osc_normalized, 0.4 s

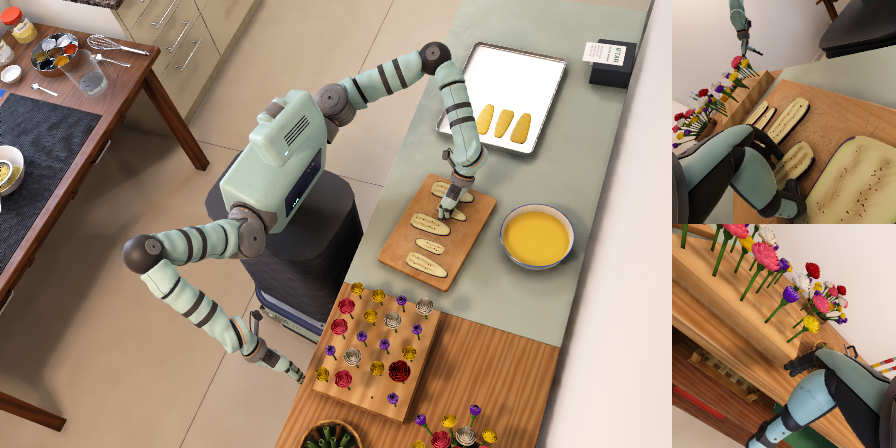R 338 -452 58, -5 0 -100, 100 0 -5, 81, tips 13 -10 103, 18 89 104, 3 90 105. L 495 165 16, -1 0 -100, 6 100 0, 17, tips 13 -17 90, 14 -58 91, 5 -36 60. Base. Camera 962 -657 1672, -39 33 -86, 84 51 -18

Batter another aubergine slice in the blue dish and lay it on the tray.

[0.000, 0.000, 0.000, 0.000, 0.000, 0.000, -1.00, 0.000, 0.000, 0.000, 0.000, 0.000, 0.000, 0.000, 0.000, 0.000, 0.115, 0.012, 0.170, 0.003, 0.002, 0.134, 0.97, 0.000, -0.016, 0.001, -0.004, 0.006, -0.001, 0.000, -0.001, -0.027, 0.000, 0.000, 0.000]
